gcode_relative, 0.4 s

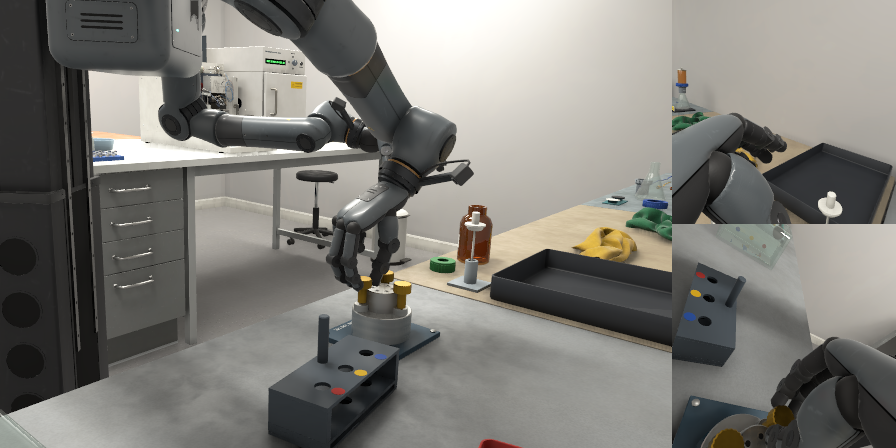R 417 -205 95, 1 0 -100, -90 -44 0, 15, tips 17 32 123, 25 63 124, 6 63 124, -13 40 64. L 542 152 216, 43 -64 -64, -90 -29 -32, 96, tips 17 13 122, 29 -106 123, 6 -107 125, -18 -107 121. Base. Camera 341 -972 337, 4 98 -21, 100 -3 4

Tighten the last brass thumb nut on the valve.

T1 G91 G1 X-1.2 Y-0.6 Z-0.3 A0.2 B-0.1 C-47.5 S0.3
T1 M100 (thumb) -2.0 -13.5 8.9
T1 M100 (index) 0.4 7.2 3.4
T1 M100 (middle) 0.0 6.8 3.7
T1 M100 (ring) -0.1 0.0 -2.6
